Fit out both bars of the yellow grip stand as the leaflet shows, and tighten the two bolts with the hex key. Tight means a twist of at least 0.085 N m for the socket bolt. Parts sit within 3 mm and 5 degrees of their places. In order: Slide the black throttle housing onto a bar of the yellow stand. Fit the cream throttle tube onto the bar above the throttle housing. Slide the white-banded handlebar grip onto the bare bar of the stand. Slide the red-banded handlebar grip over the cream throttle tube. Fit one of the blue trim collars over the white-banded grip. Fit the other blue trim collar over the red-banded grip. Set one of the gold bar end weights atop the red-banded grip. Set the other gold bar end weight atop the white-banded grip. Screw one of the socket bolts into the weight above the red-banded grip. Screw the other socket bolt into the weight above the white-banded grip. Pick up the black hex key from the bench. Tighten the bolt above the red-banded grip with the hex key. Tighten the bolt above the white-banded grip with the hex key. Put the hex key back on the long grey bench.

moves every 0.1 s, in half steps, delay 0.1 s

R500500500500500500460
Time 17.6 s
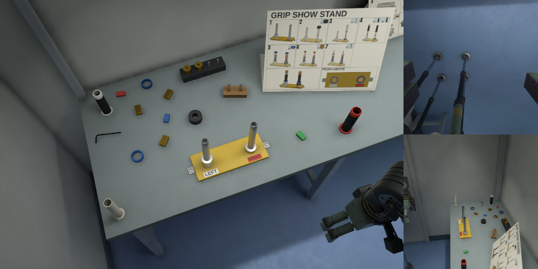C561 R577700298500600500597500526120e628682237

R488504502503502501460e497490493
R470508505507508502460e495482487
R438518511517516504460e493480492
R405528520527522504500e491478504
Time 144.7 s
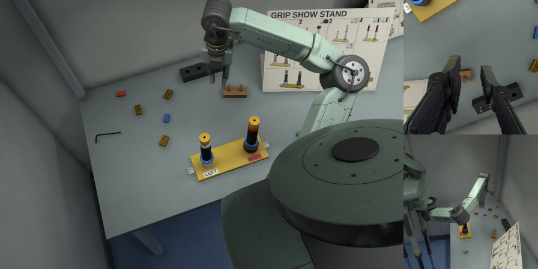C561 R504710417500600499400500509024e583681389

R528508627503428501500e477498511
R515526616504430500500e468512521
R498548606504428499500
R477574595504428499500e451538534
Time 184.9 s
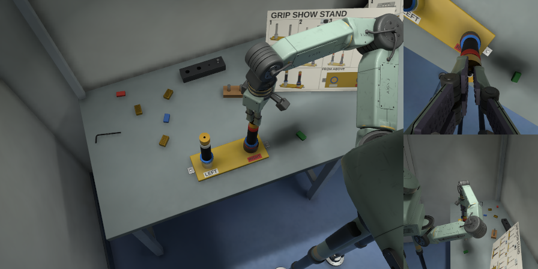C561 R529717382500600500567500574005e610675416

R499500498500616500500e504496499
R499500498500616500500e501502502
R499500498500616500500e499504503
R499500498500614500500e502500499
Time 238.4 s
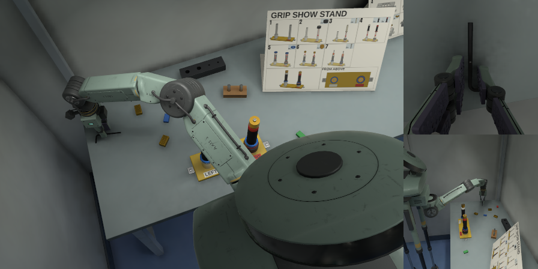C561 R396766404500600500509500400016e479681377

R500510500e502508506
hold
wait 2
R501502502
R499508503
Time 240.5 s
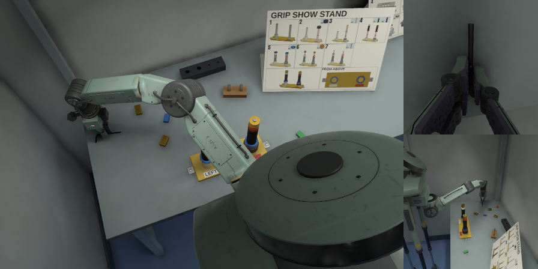C561 R396769404500600500509500400005e479684379

hold
R499502498
R499496498e506504504
R499484498e510506509
R500474500e513506510
R500474500e512504508
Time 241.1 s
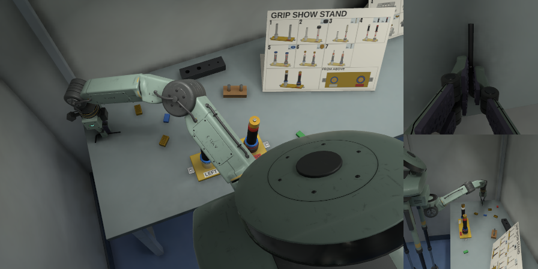C561 R396767404501600500509500400005e480685380

R500482500
hold
hold
hold
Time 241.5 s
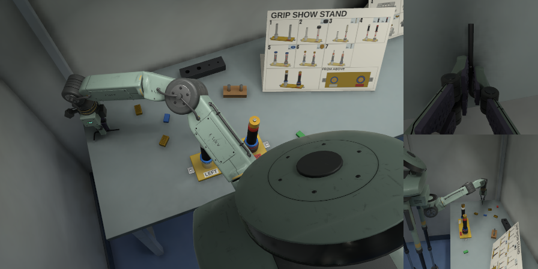C561 R396763404501600500509500400005e481685381

R500500500
R500498500
R503488501e508502505
R509474507501494502500e519504516
R528454521498480501500e540504525
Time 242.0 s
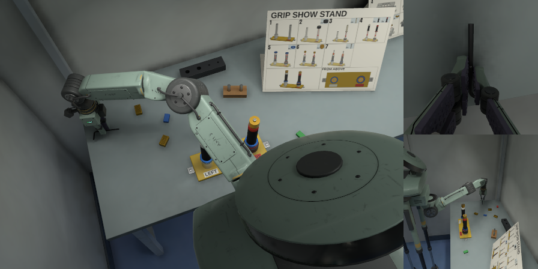C561 R396762404500600500509500400005e482685381

R551438536498464501500e554488528
R572430551500452500500e571486533
R583428560500442500500e579488531
R592432569500436500500e582500534
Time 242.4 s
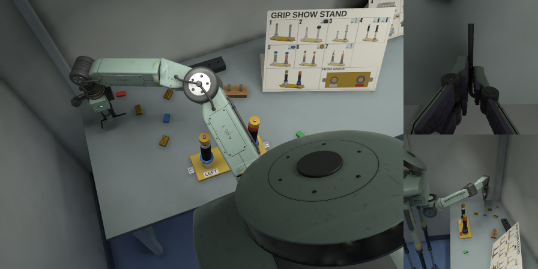C561 R408749412500600500536501407005e492683387

R593444569500438500500e579506531
R599462573500436500500e581504526
R602480574499436498500
R603494576499436498500
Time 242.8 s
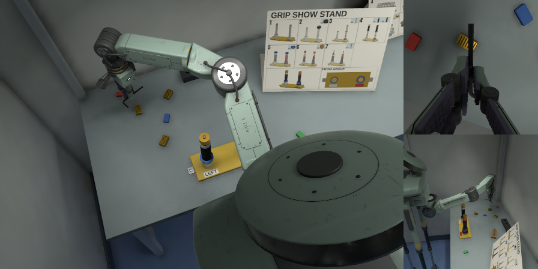C561 R428739427499600500573501432005e510683393

R606500579500436500500
R608502578500438500500
R608502578502436499500
R604502575502436499500
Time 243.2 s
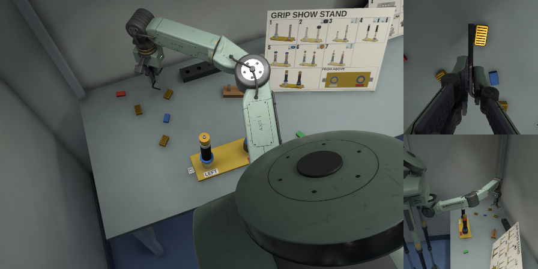C561 R450739442499600500595501470005e526686396

R606500579502436499500
R603500578500438500500
R596502570500442500500
R572502551502456499500
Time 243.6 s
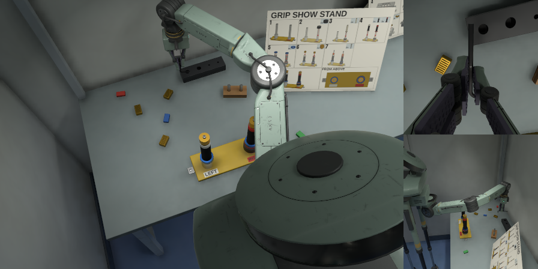C561 R471739458499600499599501514005e536689397

R545500534502470499500
R522500517
hold
R500500500
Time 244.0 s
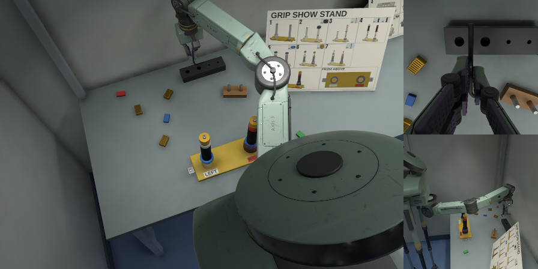C561 R480739464499600500595501532005e539691397

hold
R500502500
R500512500
R502528499
R502550499
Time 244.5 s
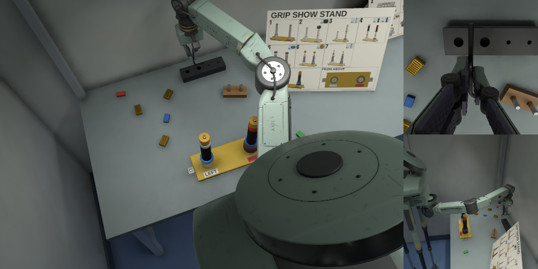C561 R480740464499600500595501531005e540691397

R501566497500498500500
R501568497
R502558499
R502546499
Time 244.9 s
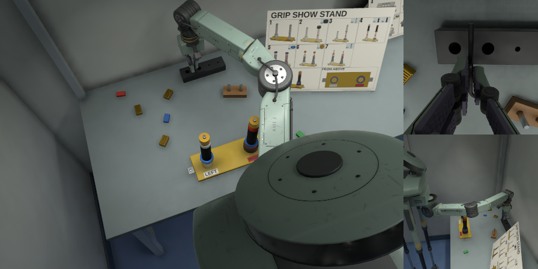C561 R480753464500600500595500532005e542696398

R502534499
R500524500
R500514500
hold
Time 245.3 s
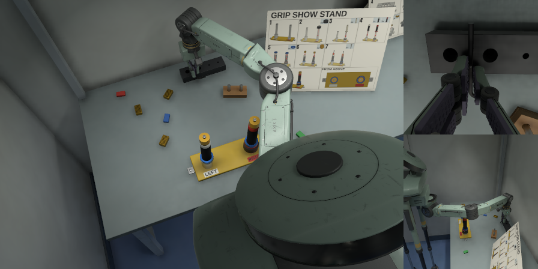C561 R481760464499600500595500532005e543700399

R500502500
R500500500499500498500
hold
hold
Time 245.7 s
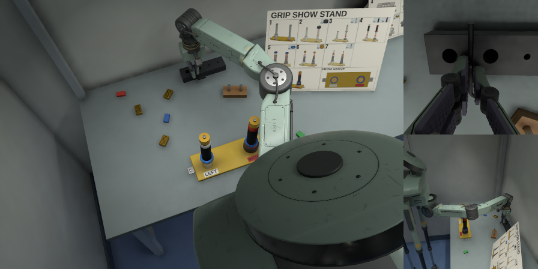C561 R481761464500600500595500532005e543701399

R500498500500500500510
hold
hold
hold
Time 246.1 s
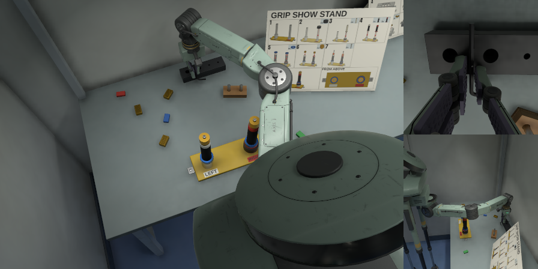C561 R481760464500600500595500532012e543700399

hold
hold
hold
R506500487
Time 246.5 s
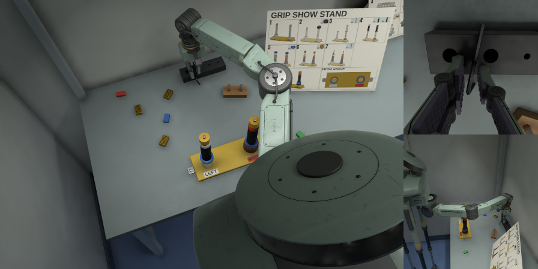C561 R480760464500600500595500532016e543700399

R509498473
R512498465e537484490
R511500468
R507502480
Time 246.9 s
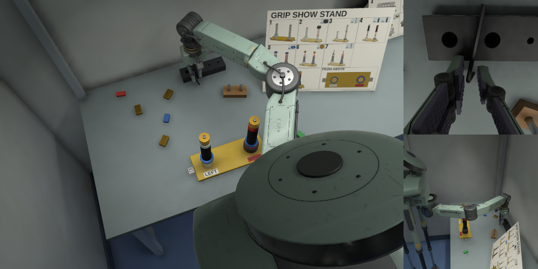C561 R482760459500600500595500532016e548699398

hold
hold
hold
R500504500500502500500
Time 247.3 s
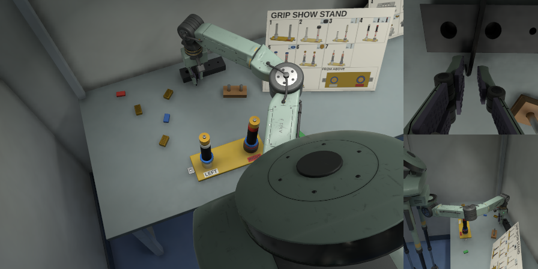C561 R483760457500600500595500532016e550698397

R501508502
R501508502
hold
hold
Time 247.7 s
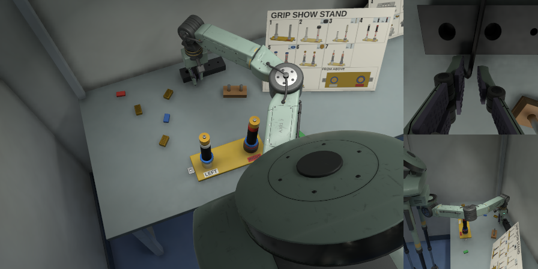C561 R483762457500600500595500531016e550699397

hold
hold
hold
R500500500501500502484
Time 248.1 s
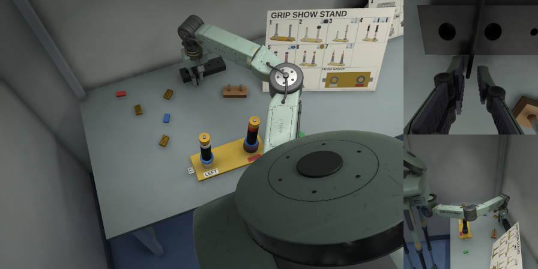C561 R483762457500600500595500531016e550699397

hold
hold
hold
hold
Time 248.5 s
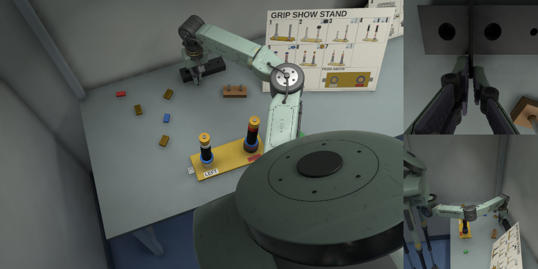C561 R483762457499600500595500531005e551699397

hold
hold
hold
hold
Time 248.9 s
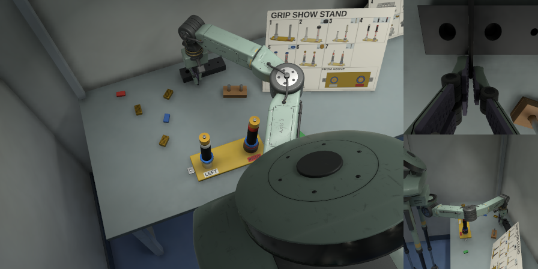C561 R483762457499600500595500531004e551699397

hold
R500490500
R502476499
R502450499
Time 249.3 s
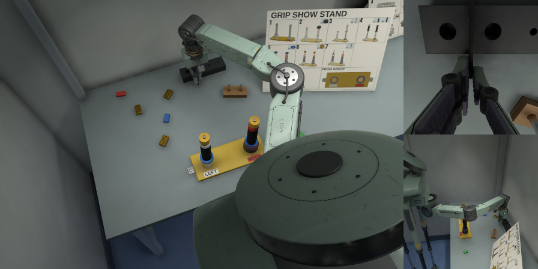C561 R483760457499600500595500531004e551698397

R500430496499502498500
R501416480499508498500
R504412460500514500500
R506410440500522500500
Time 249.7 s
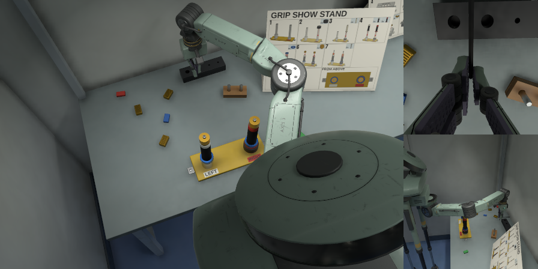C561 R483746454500600500596500528004e550692396

R508410426498526501500
R509412417497530499500
R510412415497530499500e534454467
R509410413497530499500e530464471
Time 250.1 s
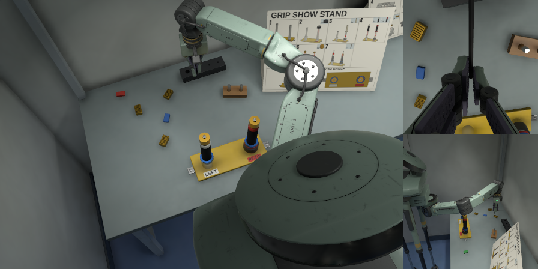C561 R485727439500600501600500509004e558680390

R510412415497530499500e527464470
R509414417497530499500e522470474
R507422424498528501500e516478481
R504444445498520501500e509484486
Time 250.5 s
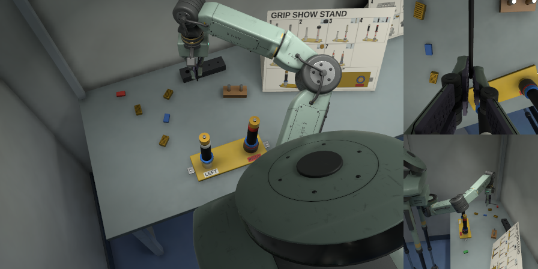C561 R486709422500600501599500488004e564673383

R504464466497514499500
R502482482
R500494496
hold
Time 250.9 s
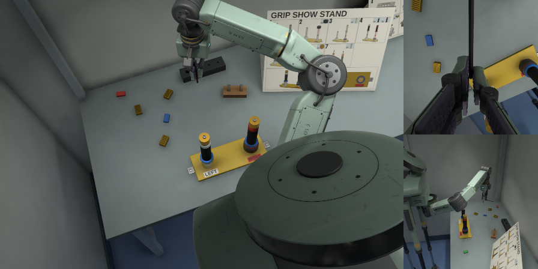C561 R487703415501600500598499480004e565669381

hold
hold
B493496500
B482489500
B469480500
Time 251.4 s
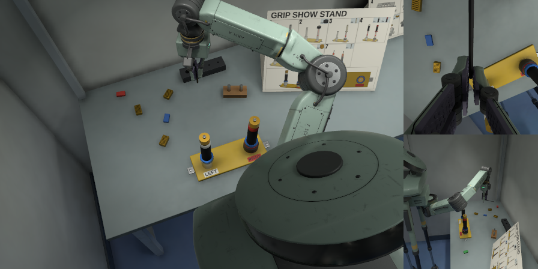C561 R487703415501600499598499480004e566670380

B458473500
B451468500
B449467500
B451468500
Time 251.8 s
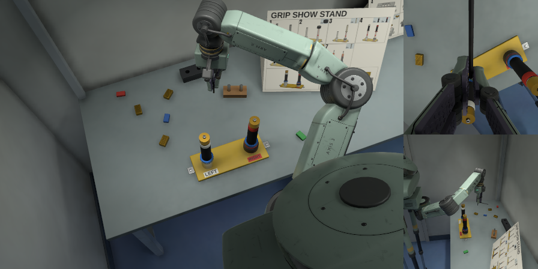C561 R502703403501600499598499480004e580670368

B455471500
B464476500
B475483500
B488492500
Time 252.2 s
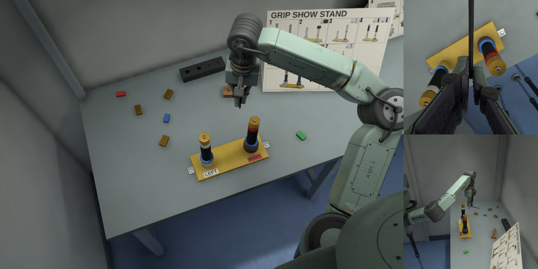C561 R520702389500600500598500480004e598670354

hold
hold
hold
hold
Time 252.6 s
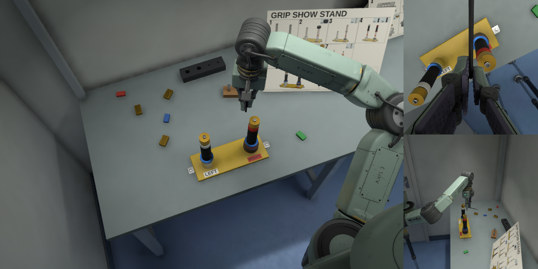C561 R522703387501600499598499480004e601670352

hold
hold
R506504498
R512506493
